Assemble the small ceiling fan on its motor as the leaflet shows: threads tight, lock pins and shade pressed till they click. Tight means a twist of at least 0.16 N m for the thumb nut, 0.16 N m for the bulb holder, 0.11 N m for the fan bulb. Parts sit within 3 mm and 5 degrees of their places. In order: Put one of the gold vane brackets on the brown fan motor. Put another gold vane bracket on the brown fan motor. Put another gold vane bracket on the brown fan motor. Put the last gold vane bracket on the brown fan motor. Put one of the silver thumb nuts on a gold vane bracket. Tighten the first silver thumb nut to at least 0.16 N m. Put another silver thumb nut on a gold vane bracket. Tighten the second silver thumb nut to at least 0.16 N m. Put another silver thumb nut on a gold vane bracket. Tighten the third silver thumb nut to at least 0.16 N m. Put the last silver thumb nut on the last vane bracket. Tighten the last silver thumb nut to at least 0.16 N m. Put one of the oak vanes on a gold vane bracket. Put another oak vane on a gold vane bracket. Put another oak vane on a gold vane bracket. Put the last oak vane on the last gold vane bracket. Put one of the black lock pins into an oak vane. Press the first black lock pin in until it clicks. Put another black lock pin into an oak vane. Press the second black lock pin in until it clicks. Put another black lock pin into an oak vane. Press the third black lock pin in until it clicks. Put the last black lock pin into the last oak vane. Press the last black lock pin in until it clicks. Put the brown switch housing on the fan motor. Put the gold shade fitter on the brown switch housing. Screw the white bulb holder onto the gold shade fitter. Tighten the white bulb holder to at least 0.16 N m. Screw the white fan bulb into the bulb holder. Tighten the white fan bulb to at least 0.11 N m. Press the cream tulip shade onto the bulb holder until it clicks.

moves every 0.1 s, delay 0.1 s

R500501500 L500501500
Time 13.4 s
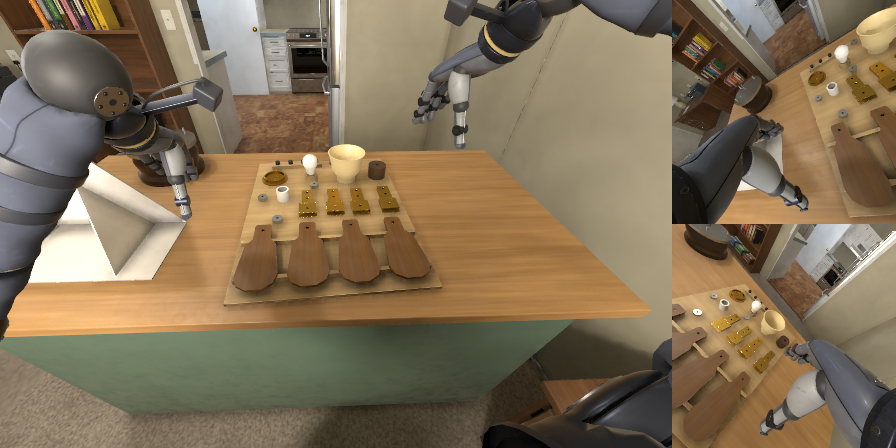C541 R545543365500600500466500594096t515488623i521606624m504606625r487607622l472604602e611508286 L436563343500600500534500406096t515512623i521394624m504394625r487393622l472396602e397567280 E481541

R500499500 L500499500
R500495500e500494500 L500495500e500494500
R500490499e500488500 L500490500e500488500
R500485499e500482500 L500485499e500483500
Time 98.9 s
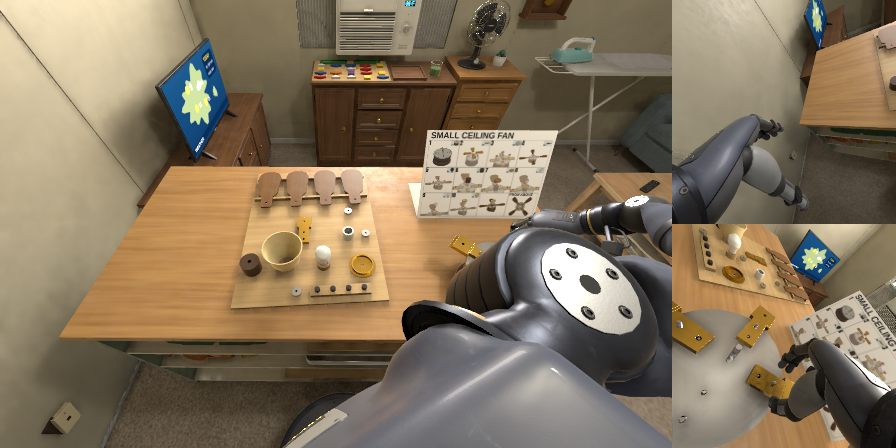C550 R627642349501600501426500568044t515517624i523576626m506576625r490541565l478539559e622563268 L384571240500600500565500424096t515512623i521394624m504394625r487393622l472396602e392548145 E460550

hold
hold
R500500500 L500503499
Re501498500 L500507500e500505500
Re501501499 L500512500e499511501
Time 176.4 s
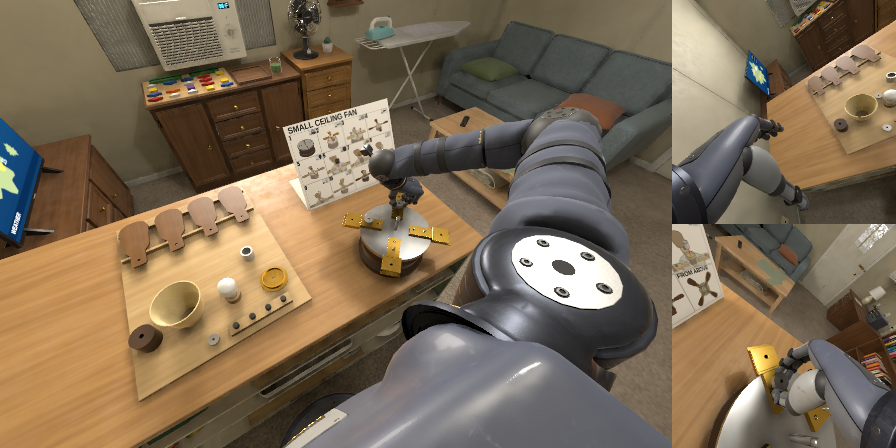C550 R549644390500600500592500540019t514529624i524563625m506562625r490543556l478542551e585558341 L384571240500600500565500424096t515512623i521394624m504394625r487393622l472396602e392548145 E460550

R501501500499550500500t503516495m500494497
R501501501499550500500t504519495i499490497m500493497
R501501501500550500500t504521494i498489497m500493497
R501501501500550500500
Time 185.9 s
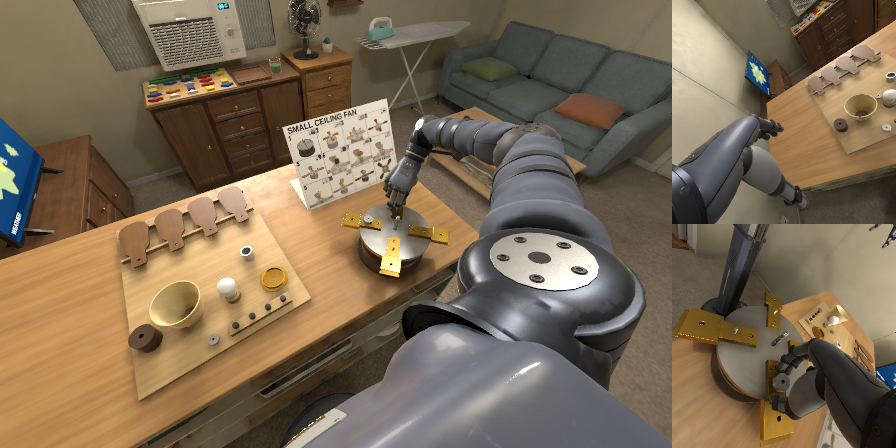C550 R549644390500600500446500416036t515521624i524572625m506572625r490540566l479539559e577566344 L384571240500600500565500424096t515512623i521394624m504394625r487393622l472396602e392548145 E460550

R500500500500443499500
R501501499500443499500
R501501500500444499500
R500501501500444499500
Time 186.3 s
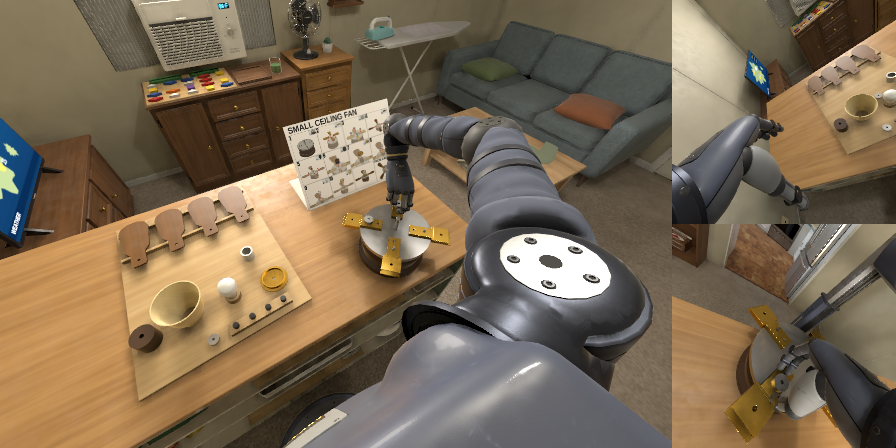C550 R549644390499600500527501404036t515521624i524572625m506572625r490540566l479539559e568565348 L384571240500600500565500424096t515512623i521394624m504394625r487393622l472396602e392548145 E460550

R500501501500444499500
R500500500500444499500
R500500500500444500500
R500501500500445500500
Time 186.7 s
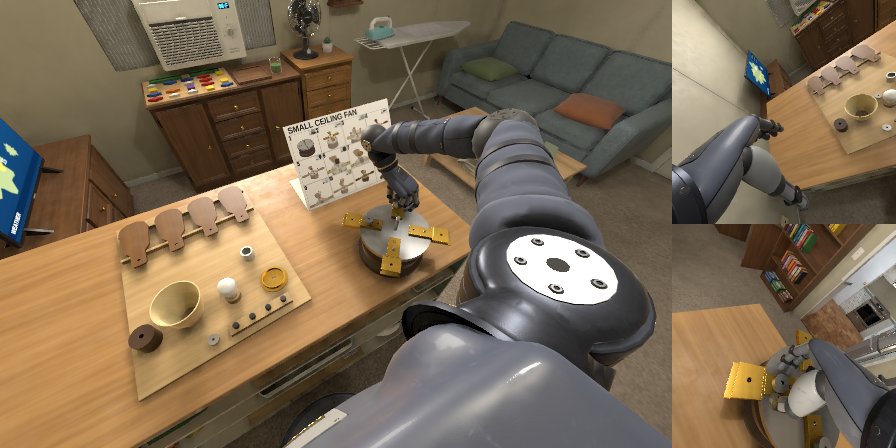C550 R549644390500600500590500456036t515521624i524572625m506572625r490540566l479539559e572562347 L384571240500600500565500424096t515512623i521394624m504394625r487393622l472396602e392548145 E460550

R500501500500445500500e529489486
R500501500500445500500
R499501500501445500500
R499501499501444500500
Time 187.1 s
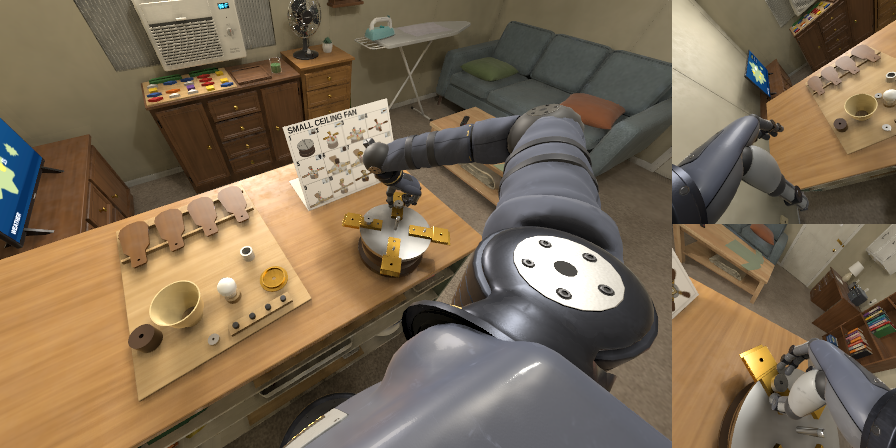C550 R549643390500600499593500538036t515521624i524572625m506572625r490540566l479539559e584557341 L384571240500600500565500424096t515512623i521394624m504394625r487393622l472396602e392548145 E460550

R500501499500448500500t500504500i499496500m500496500
R501501499500468500500m500495500
R501501500501489500500t500504500i500495500m500495500
Rt500504500i500496500m500495500
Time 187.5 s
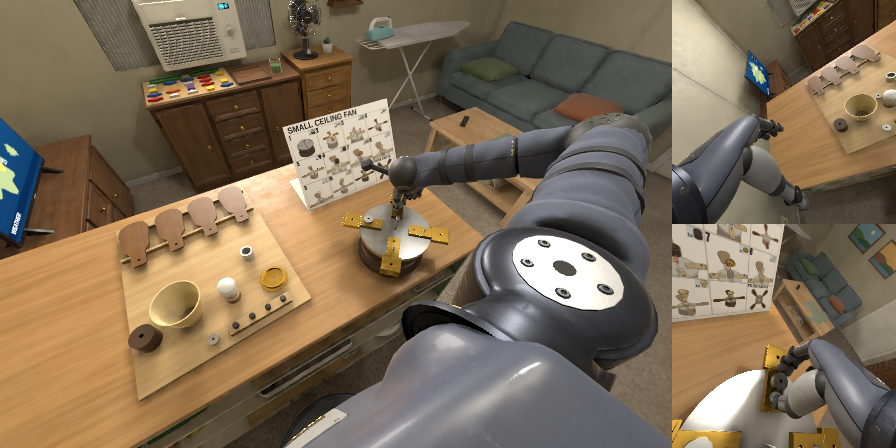C550 R549643390500600500547500588030t515524624i524569625m506569625r490540566l479539559e597556332 L384571241500600500565500424096t515512623i521394624m504394625r487393622l472396602e391548145 E460550

Ri500496500m500495500
Rt500503500i500495500m500495500
Rt500504500i500495500m500500499
Ri500499500m500498499
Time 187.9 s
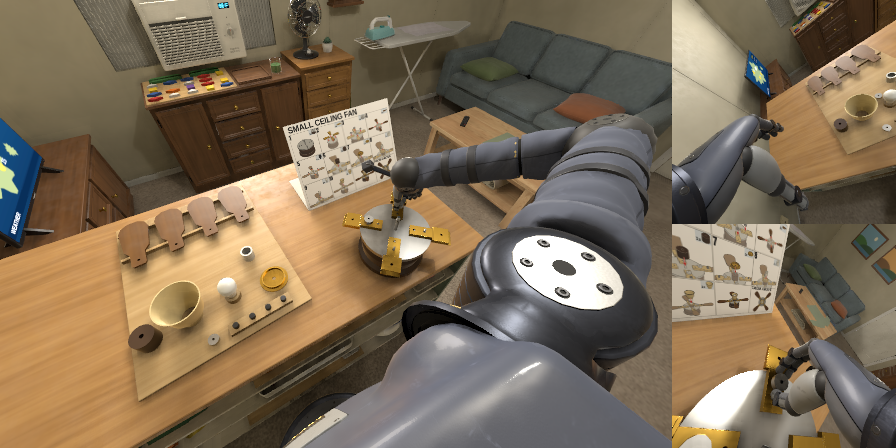C550 R549643390501600500546499589023t515527624i524565625m506564626r490540566l479539559e598556331 L384571240500600500565500424096t515512623i521394624m504394625r487393622l472396602e392548145 E460550

Rt501510497i499496498m500494497r500501498l500500498
Rt501513496i499494497m500492497r500500497
R500501500500504500500r500500497l501500497
R500501501500523501500t501513497i499492498m500492498r500500497
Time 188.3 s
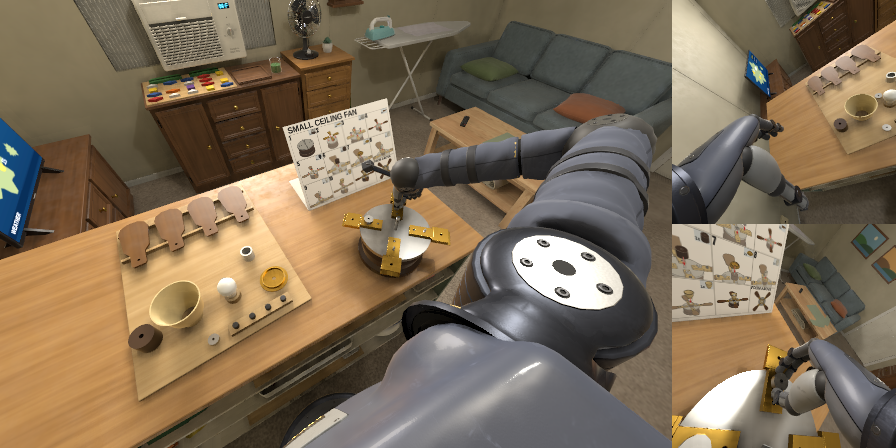C550 R549643390500600500547500588020t515529624i524564625m506563625r490540564l479539558e597556331 L384571240500600500565500424096t515512623i521394624m504394625r487393622l472396602e392548145 E460550

R501501501500544501500r500500497l501501498
R500501501499554500500t502514496r500500497l500500498e464502528
R500501500499556499500t502517495i498492498r500500497l500500498
R500501500500557499500t503519494m499492497l500500498
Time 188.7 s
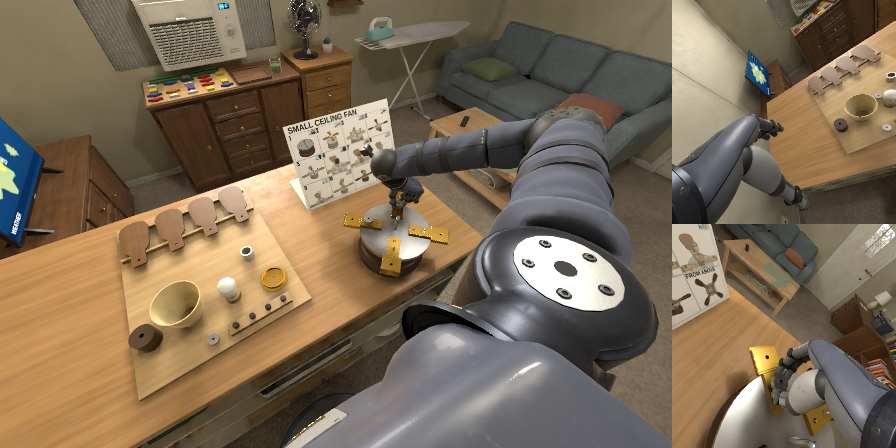C550 R549644390499600500590501543019t514528624i524563625m507562625r490540560l479540555e587557339 L384571240500600500565500424096t515512623i521394624m504394625r487393622l472396602e392548145 E460550

R501502500500557500500t503520493i498491497m499491496r500501497l500501498
R501501500499556500500t504520494l500501498
R501501500499556500500l500501498
R501502500500557500500
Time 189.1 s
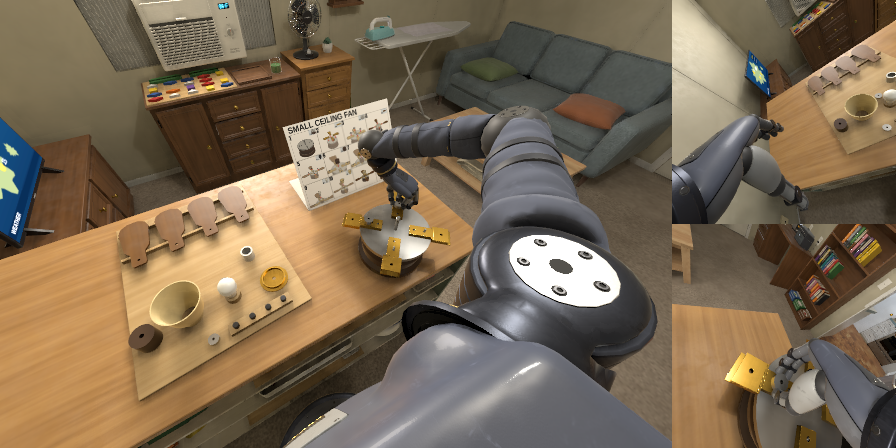C550 R549644390500600500592500462019t514528624i524563625m506562625r490541557l478541552e574560347 L384571240500600500565500424096t515512623i521394624m504394625r487393622l472396602e392548145 E460550

R501501500500556500500m500492497r500501499l500501499
R501501500500556500500
R501502500500556500500e497506500
R501502500500556500500r499502499
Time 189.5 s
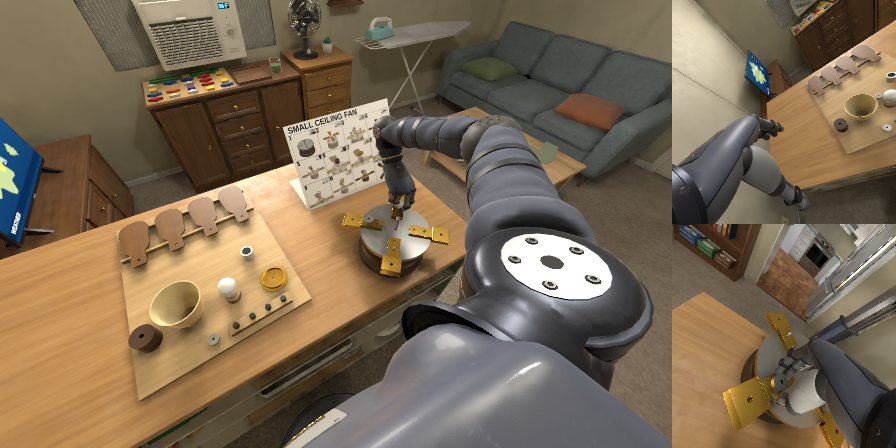C550 R549644390500600500533500406019t515529624i524563625m506562625r490542556l478542551e567565348 L384571240500600500565500424096t515512623i521394624m504394625r487393622l472396602e392548145 E460550

R501502500500556500500
R502502500501556501500
R502502499501556501500
R501502499501557500500
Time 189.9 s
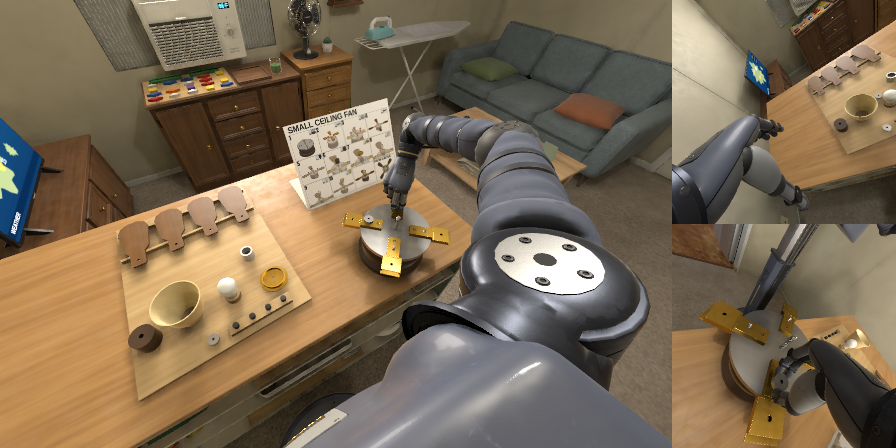C550 R549643390500600500452500412019t515529624i524563625m506562625r490543556l478542551e573566346 L384571240500600500565500424096t515512623i521394624m504394625r487393622l472396602e392548145 E460550

R501501500500553500500t503515496i499493498m500494498
R501501500500533501500t501505499i499498499m500498499
R501501499500512501500t500499500i500501500m500501500
Rt501498500i500502500m500502500
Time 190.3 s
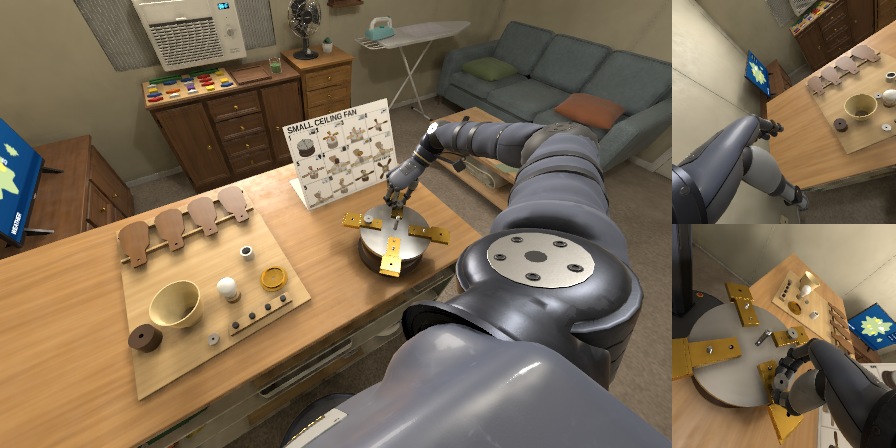C550 R548643390500600499410500456020t514528624i524564625m506563625r490543556l478542551e588562338 L384571240500600500565500424096t515512623i521394624m504394625r487393622l472396602e391548145 E460550

Rt501497500i500503500m500503500
Rt501496500i500504500m500504500
Rt501494500i500506500m500507500r500498504l501498503
R501501500t500496500i500505500m500506500l500499503
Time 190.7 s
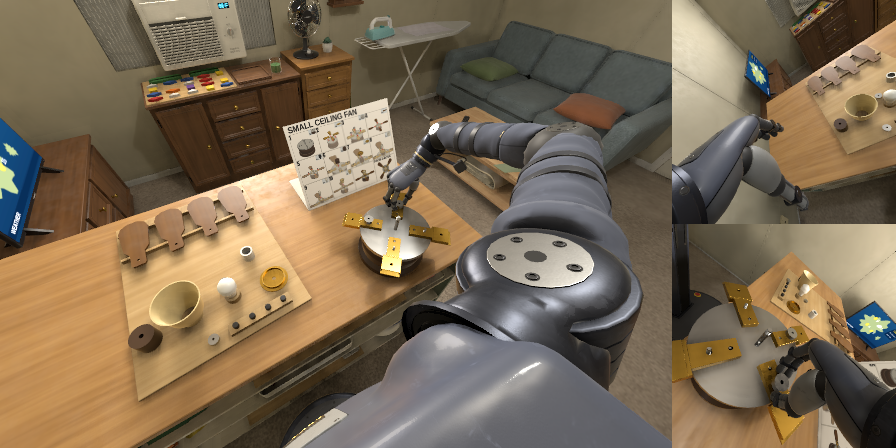C550 R549643390500600499410500456028t515524624i524567625m506567625r490543556l478542551e589562337 L384571240500600500565500424096t515512623i521394624m504394625r487393622l472396602e392548145 E460550

Rt500498500r500498507l501498505
Rr500500504l500499503
Rr500500502
Rr500500502l500500502
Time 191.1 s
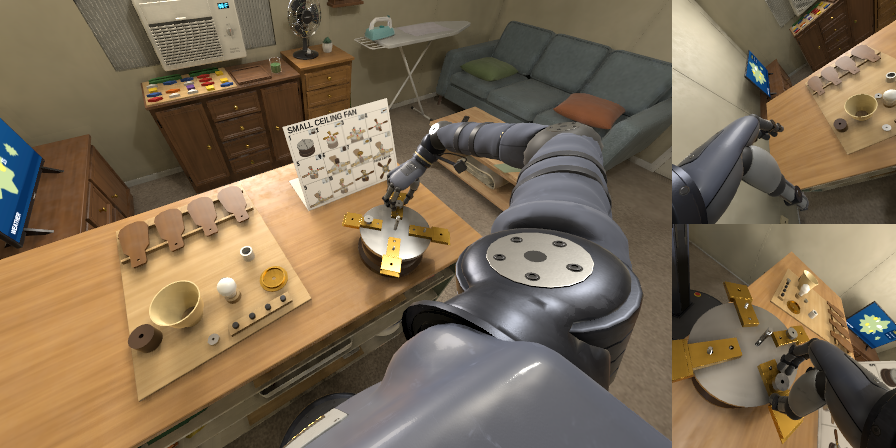C550 R549644390500600499410500456036t515521624i524572625m506572625r490541562l478539556e589562337 L384571240500600500565500424096t515512623i521394624m504394625r487393622l472396602e392548145 E460550

Ri500501500
Rr500500502
Rr500500502l501500502
R500501500500496500500
R500501500501477500500
R500501500501456500500r500499501e467509519
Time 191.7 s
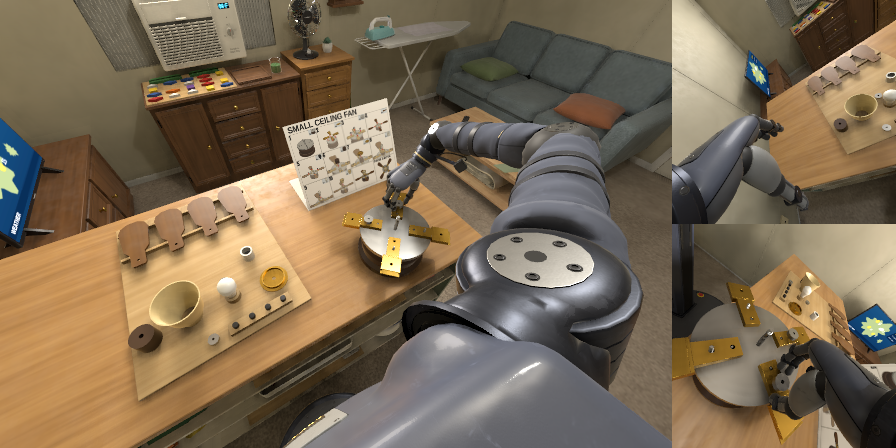C550 R549643390500600500413500450037t515521624i524572625m506572625r490541565l479539559e588562338 L384571240500600500565500424096t515512623i521394624m504394625r487393622l472396602e392548145 E460550

R499501501500446500500
R498501501500444500500
R499501500500444499500
R500500500500443499500
